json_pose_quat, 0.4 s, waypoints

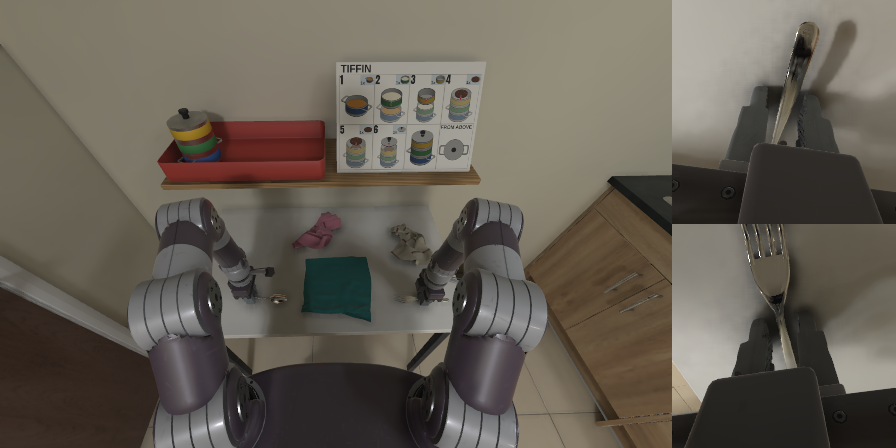R 410 -305 12, 0 0 -100, 100 0 0, 24. L 417 293 14, -1 0 -100, 100 2 -1, 27. Base. Head 0 48. Camera 22 0 833, 67 0 -74, 0 -100 0
{"right": {"position": [0.410, -0.305, 0.012], "rotation": [0.001, 0.706, 0.709, 0.001], "gripper": 0.024}, "left": {"position": [0.417, 0.293, 0.014], "rotation": [0.005, -0.701, -0.713, 0.004], "gripper": 0.027}, "base": [0.000, 0.000, 0.000], "head": [-0.001, 0.838]}

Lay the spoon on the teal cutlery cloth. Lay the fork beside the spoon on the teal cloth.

{"right": {"position": [0.410, -0.305, 0.011], "gripper": 0.000}, "left": {"position": [0.417, 0.293, 0.013], "rotation": [0.002, -0.701, -0.713, 0.002], "gripper": 0.000}}
